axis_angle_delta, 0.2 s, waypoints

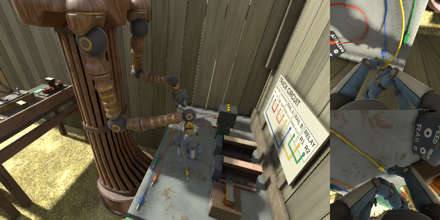R 578 -211 75, 19 -40 -90, 39 -81 44, 0, tips 0 35 114, 22 0 179, 1 -7 140, -23 0 179. L 419 354 110, 29 31 -91, -62 -66 -43, 0, tips 0 -35 114, 14 0 179, 0 8 139, -14 1 179. Base. Camera 594 -861 860, -22 80 -55, 96 29 4

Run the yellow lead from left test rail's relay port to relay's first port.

right position: -0.1 -1.9 -1.1; rotation: 0.09 0.00 -1.00 5.0; thumb: 0.0 -0.1 0.5; index: 0.0 0.0 0.0; middle: -0.1 -0.7 -1.1; ring: 0.0 0.0 0.0
left position: 0.0 0.0 0.0; thumb: 0.0 0.1 0.5; index: -1.2 0.0 -0.6; middle: 0.0 0.7 -1.3; ring: 1.0 0.0 -0.5
base: 0.0 0.0 0.0
